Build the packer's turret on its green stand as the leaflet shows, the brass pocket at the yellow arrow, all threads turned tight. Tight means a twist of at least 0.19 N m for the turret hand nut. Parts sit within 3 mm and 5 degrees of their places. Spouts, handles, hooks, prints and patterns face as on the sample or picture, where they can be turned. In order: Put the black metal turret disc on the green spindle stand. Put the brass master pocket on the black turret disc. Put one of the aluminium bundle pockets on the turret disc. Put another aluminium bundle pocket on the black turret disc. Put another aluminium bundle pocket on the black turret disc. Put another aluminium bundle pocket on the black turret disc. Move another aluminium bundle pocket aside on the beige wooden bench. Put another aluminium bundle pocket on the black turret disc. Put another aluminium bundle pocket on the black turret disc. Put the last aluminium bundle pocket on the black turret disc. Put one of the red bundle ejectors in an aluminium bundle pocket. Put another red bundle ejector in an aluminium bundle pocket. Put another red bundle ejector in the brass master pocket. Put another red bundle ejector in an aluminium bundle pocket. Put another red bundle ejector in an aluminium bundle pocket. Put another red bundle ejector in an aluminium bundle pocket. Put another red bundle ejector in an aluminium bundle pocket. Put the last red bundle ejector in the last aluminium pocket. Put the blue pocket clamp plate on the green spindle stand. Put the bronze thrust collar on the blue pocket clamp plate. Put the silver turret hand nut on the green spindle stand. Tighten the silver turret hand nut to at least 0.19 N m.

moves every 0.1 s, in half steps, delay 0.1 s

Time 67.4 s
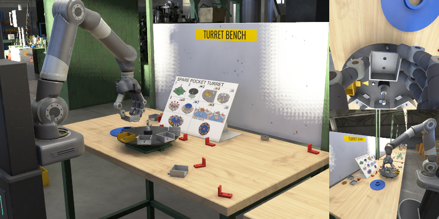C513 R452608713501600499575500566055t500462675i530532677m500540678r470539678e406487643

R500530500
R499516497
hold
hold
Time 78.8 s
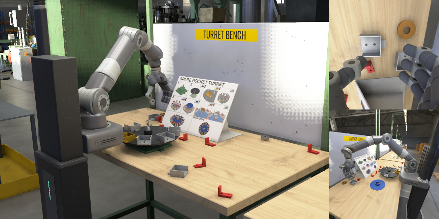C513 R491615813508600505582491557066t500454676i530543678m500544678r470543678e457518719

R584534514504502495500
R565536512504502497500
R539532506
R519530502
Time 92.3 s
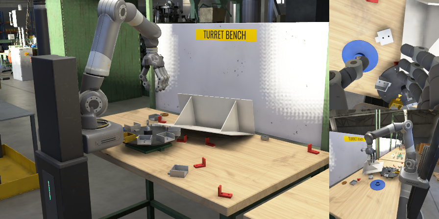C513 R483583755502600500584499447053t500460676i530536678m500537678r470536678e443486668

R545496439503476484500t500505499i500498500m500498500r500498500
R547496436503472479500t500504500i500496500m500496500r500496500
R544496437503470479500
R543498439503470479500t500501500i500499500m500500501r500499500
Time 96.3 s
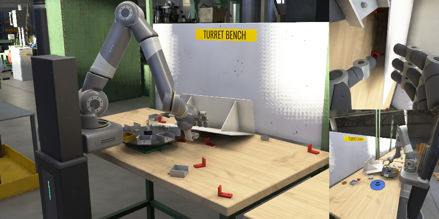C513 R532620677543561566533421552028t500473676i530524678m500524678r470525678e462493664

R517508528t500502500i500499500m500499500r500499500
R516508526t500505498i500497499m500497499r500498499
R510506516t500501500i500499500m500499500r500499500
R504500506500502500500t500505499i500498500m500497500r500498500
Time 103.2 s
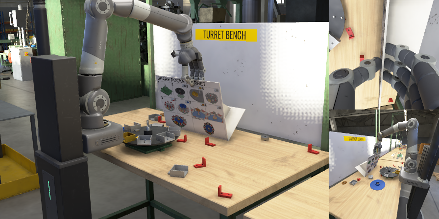C513 R531571715519596518568474568000t500485674i530507678m500506677r470506677e431483661

R507490508496500505500
R510488511495500506500
R510490516494500508500
R512492517492500507500
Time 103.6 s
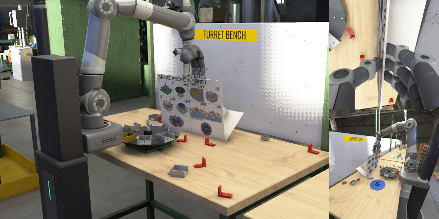C513 R533569717515598515570478568000t500486674i530506678m500507677r470506677e434483664

R515494520492500507500
R515494520493500510500
R514494518493500510500
R512496517492500507500
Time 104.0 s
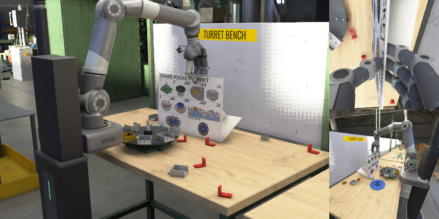C513 R536568721509599509571487569000t500486674i530506678m500507677r470507678e441486670

R510496516495500506500
R509498513495500506500
R508498511496500505500
R505498507
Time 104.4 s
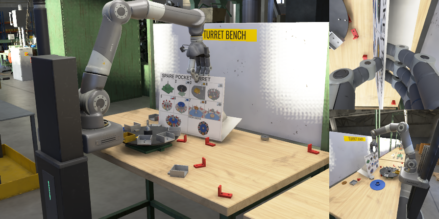C513 R538568724504600504572494570000t500486674i530506678m500507677r470507678e447489676

hold
R498498499502500501500
hold
R500498500t500511495i500488493
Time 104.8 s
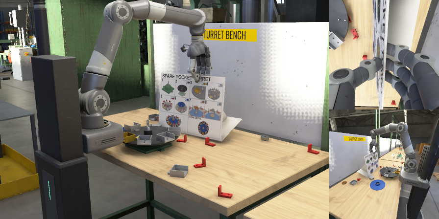C513 R538568725503600504572495570000t500486674i530506678m500507677r470507678e448489677

R505498503t500510496i500489494r500495498
R511500505499502502500t500509496m500493497
R513500511t500508497i500490495
R512500517498502504500i500491495r500495498
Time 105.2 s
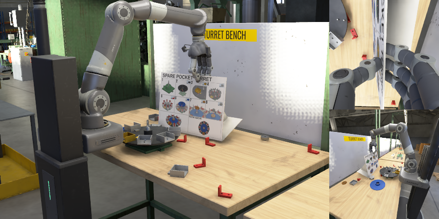C513 R540568726503600503572496569000t500485674i530505677m500507677r470507678e449490678

R509500518498502504500m500494497
R509502518498502504500t500508497i500492496
R511502514499502502500
R510502511499502502500
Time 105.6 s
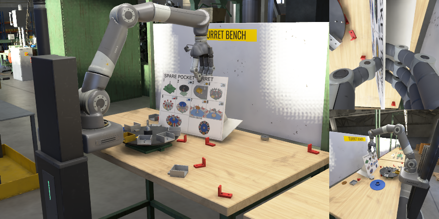C513 R542569730501600501573499568000t500485674i530505677m500506677r470507678e454493682

R507504508499502502500
R505506507499500502500
R507508508498500504500
R509508509
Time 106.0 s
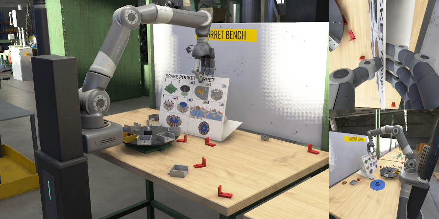C513 R544570731499600500574501568000t500485674i530505677m500506677r470507678e457495685

R513508511497500501500
R513504511i500494497
R515506514
R519506516
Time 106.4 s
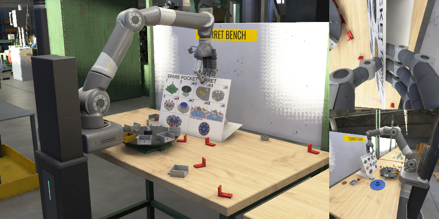C513 R546572734498600499574502568000t500485674i530505677m500506677r470508678e460498688

R522508519499500502500
R525510521
R530512526
R532512526
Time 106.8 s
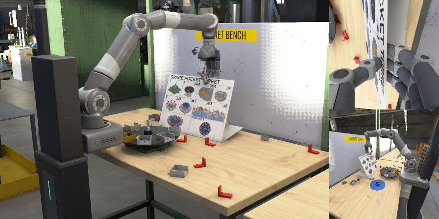C513 R552574738497600498574504567000t500485674i530505677m500507677r470508678e466503692

R529514527
R526514524
R522512519
R519510516
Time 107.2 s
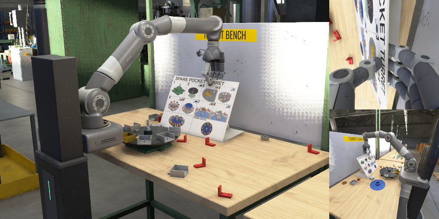C513 R558577744497600498574504567000t500485674i530506677m500507677r470508678e473511697

R511506510t500507497r500493496
hold
hold
hold
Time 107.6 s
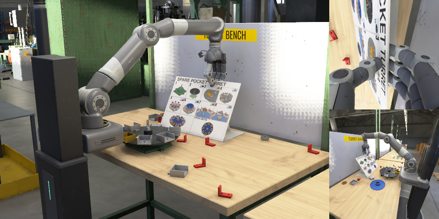C513 R560578746497600498574504567000t500485674i530506677m500507677r470508678e476515698

Rt500505499i500495498m500495498r500494498
Rt500502499i500498499m500498499r500498499
Rt500499500i500501500m500501500r500501500
R500502500t500498500i500502500m500502500r500502500
Rt500496500i500503499m500503499r500503499
Rt500495500i500504499m500504499r500504499
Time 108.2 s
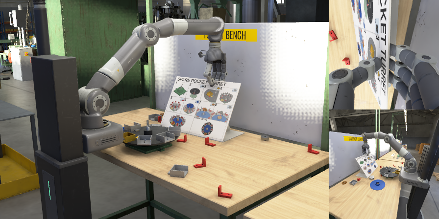C513 R560578746497600498574503567002t500484674i530508678m500509678r470510679e476514698

Rt500485501i500517500m500516500r500515500
Rt500481501i500521501m500521501r500521500
Rt500486501i500519501m500518501
Rt500494501r500510500
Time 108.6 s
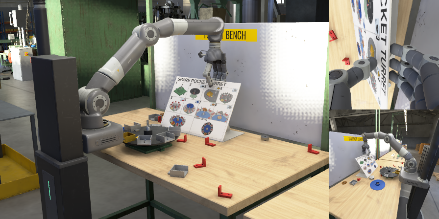C513 R559578746497600498574503567028t500471675i530522677m500523677r470523678e476514698

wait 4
Rt500499500
hold
hold
hold
R500498500
R500496500
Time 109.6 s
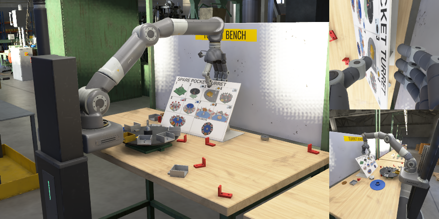C513 R560578746497600498574503567045t500465676i530533678m500533678r470533678e476514698

R502492501
R504484502
R504478502
R502472501
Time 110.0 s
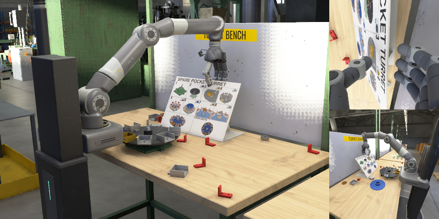C513 R560576746497600498574503568045t500465676i530533678m500533678r470533678e476515698

R501466503
R500462500
R499466497
R499478497
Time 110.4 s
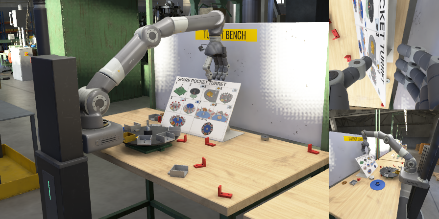C513 R560569746497600498574503568045t500465676i530533678m500533678r470533678e478517699

hold
hold
hold
R498484499t500496500i500505500m500505500r500505500
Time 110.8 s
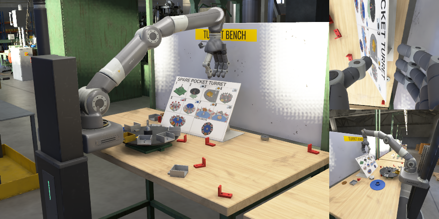C513 R560566746497600498574503568045t500465676i530533678m500533678r470533678e478517698

R492468498498500499500t500489500i500512500m500512500r500512500
R470462492498498499500
R446470487496494498500m500507500r500507500
R434494484497492496500
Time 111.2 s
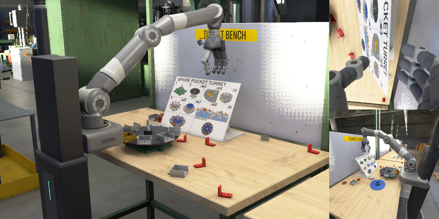C513 R558561745498600497573503568062t500457676i530542678m500542678r470542678e476515698

R436524485497492496500
R435542487495492496500
R428552488495490496500
R418558489495488496500
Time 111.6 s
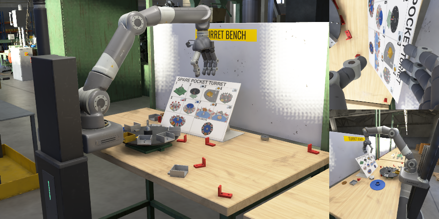C513 R544565742501600495569503572067t500454676i530544678m500544678r470544678e460500692

R417562493495488493500
R418562496495488493500
R415564501495486493500
R417564506495486493500
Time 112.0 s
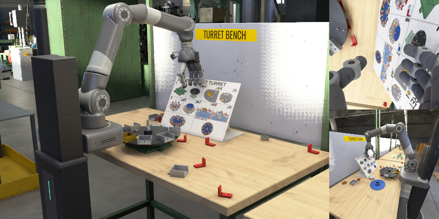C513 R526578740507599492562502578067t500454676i530544678m500544678r470544678e445491685

R419564512496486494500
R419562516496486494500
R420562519495486491500
R420562523497486492500
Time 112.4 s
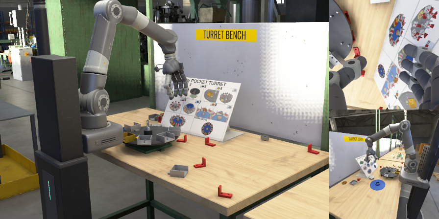C513 R508592743514599490554501584067t500454676i530544678m500544678r470544678e437488681

R421562531496488494500
R424564532496488494500
R427566536498488495500
R433566532498490495500
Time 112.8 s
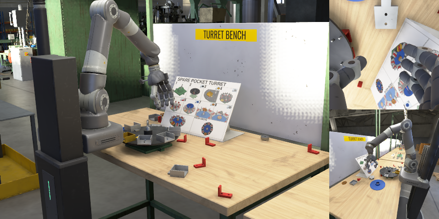C513 R491606749521597488545501589067t500454676i530544678m500544678r470544678e433488684

R446564525500492496500e485514540
R463556517500494496500
R480542508501496498500
R492530503
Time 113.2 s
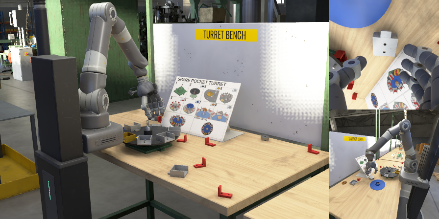C513 R479620754525596489540500592067t500454676i530544678m500544678r470544678e430491693

R499514502
R500504500
hold
hold
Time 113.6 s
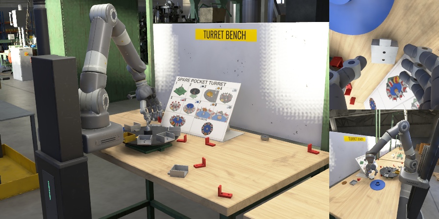C513 R478624755525596489539500592067t500454676i530544678m500544678r470544678e430492695

R496514503502502505500
R491528505503506508500
R494538504
R497538501
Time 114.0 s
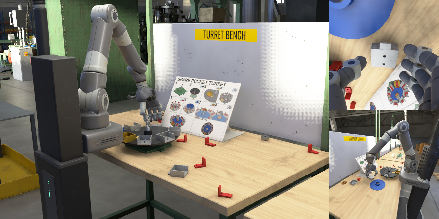C513 R477627755522597490541500591067t500454676i530544678m500544678r470544678e432493697

R500530500
R501520498
R501510498502500501500
hold
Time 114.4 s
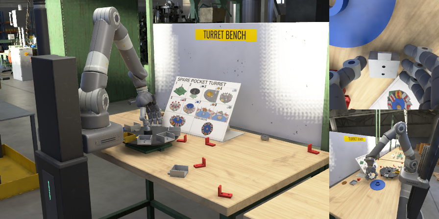C513 R477634756522597490541500591067t500454676i530544678m500544678r470544678e433495701

hold
hold
Rt500508500i500492500m500492500r500492500
Rt500502500i500499500m500499500r500499500
Rt500507499i500497500m500497500r500497500
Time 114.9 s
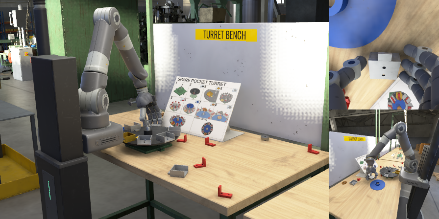C513 R477634755521597491541500591064t500455676i530543678m500543678r470543678e433495701

Rt500513498i500494499m500494499r500494499
Rt500516497i500491499m500491499r500491499
Rm500491499
Rt500514497i500494500m500488499r500489499
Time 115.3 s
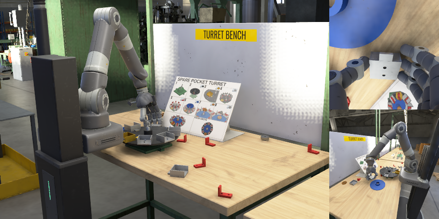C513 R477634756521597490541500591055t500462675i530536677m500541678r470540678e433495701

Rt500514497i500496499m500487498
R500498500i500497500
R500494500t500515497r500489498
R497484501
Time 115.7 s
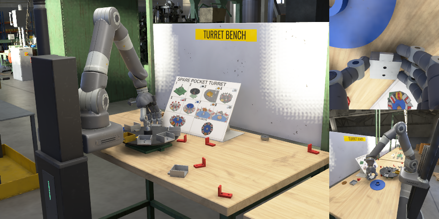C513 R477634756521597490541500591055t500462675i530530677m500540678r470539678e433495701

R496470503
R484460510499500502500
R465452523500498504500
R451456532501496512500
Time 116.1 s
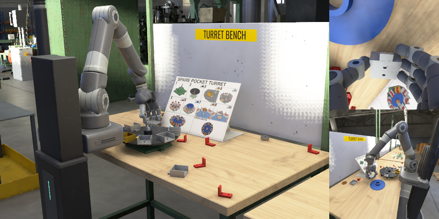C513 R475628757521597490541500591054t500463675i530530677m500540678r470539678e432493697

R444468537502492523500
R445482536503490535500
R447488532504490538500
R449492527504490538500
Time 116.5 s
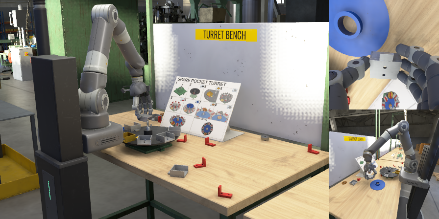C513 R463621764506600493536505593054t500463676i530530677m500540678r470539678e433492695

R451494523504488538500
R453496519504488538500
R455498516504490538500
R455498514504490538500
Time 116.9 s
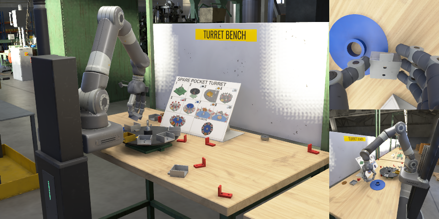C513 R451619769479598495525511596054t500463676i530530677m500540678r470539678e439494697

R455500514504490538500
R456500512504490538500
R456502512504488538500
R456502512504488538500
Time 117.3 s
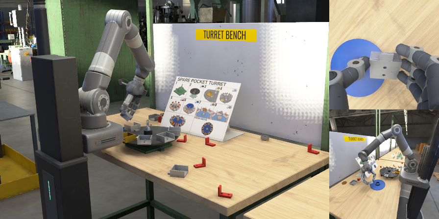C513 R441619772454589494514513598054t500463676i530530677m500540678r470539678e447499701

R455502510504490538500
R455502510504490538500
R454502509504490538500
R452502512504490538500
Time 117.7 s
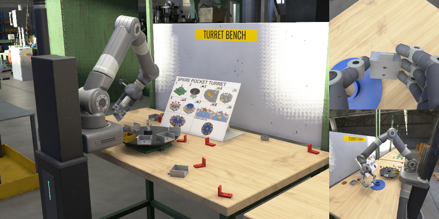C513 R430619775432573492502513599054t500463676i530530677m500540678r470539678e456507706

R450504511505490536500
R448504511505490536500
R444504511503490535500
R441506512503490535500
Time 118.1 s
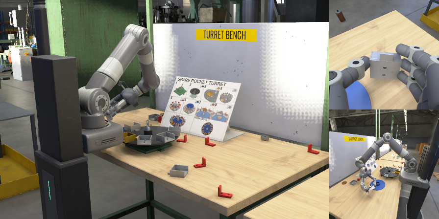C513 R419619777416552488491508599054t500463676i530530677m500540678r470539678e465518712

R437508512503490535500
R442516510503490530500
R448524506503492526500
R461530503503496517500
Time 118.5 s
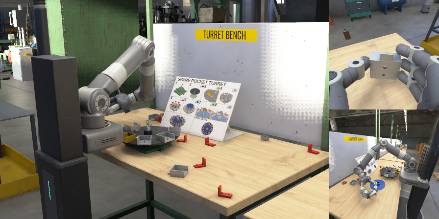C513 R405620780407531481481502598054t500463676i530530677m500540678r470539678e471532720

R479532501501500507500e498530519
R491522500
R498510499
hold
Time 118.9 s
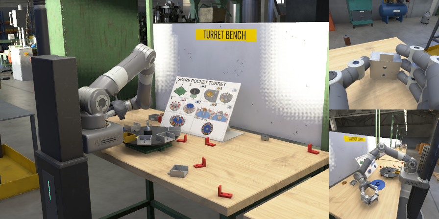C513 R400626780405523479479500598054t500463676i530530677m500540678r470539678e471540725

hold
hold
R500508500504500500500
R501514498509502500500
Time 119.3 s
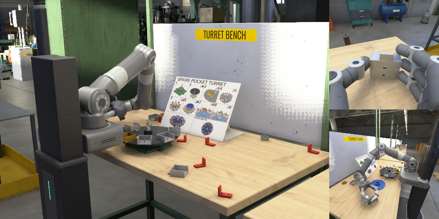C513 R400627780405523480479500598054t500463676i530530677m500540678r470539678e471540725

R499514497
R499510497
R500506500
hold
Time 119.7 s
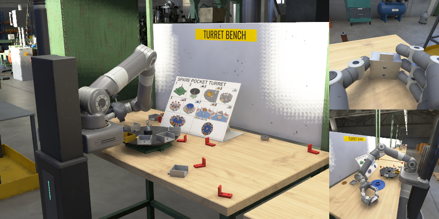C513 R400630780405524481480496598054t500463676i530530677m500540678r470539678e472541725

hold
hold
Rt500507499m500493499r500494499
Rt500501500m500499500r500499500
Rt500499500i500502500m500502500r500502500
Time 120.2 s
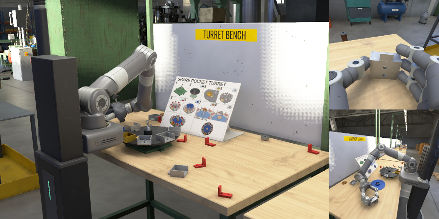C513 R400630780405524481480496598055t500462676i530530677m500540678r470539678e472542725

Rt500498500i500503500m500503500r500503500
Rt500497500i500505500m500504500r500504500
Rt500491500i500513501m500507500r500507500
Rt500491500i500513501m500505500r500505500
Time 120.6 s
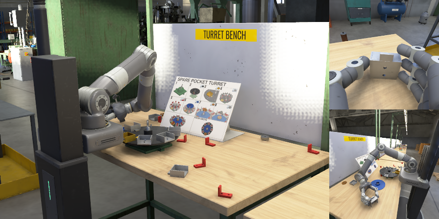C513 R400630780405524481480496598060t500460676i530532677m500544678r470543678e472542725

Ri500510501m500501500r500502500
Rt500497500i500505500
hold
hold
